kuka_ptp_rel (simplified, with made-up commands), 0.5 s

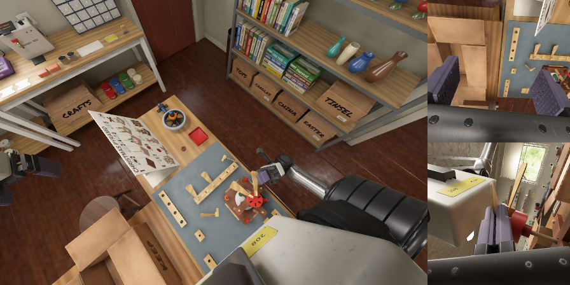R joints -41 30 3 114 143 -85 -36, 166 -229 246, 8 91 41, 28 37 -88, 1. L joints 104 57 -91 111 101 -98 55, 475 287 502, 0 0 -100, 0 -100 0, 94. Torso joints 669. Base. Head -35 68. Camera 207 -33 833, 31 -22 -93, -57 -82 0

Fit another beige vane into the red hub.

R: PTP_REL {A1 18.99, A2 4.45, A3 -15.77, A4 -5.12, A5 -2.86, A6 -12.05, A7 11.78}
R: GRIP(0.0)
L: PTP_REL {A1 -0.01, A2 0.03, A3 -0.01, A4 0.05, A5 0.01, A6 0.00, A7 0.01}
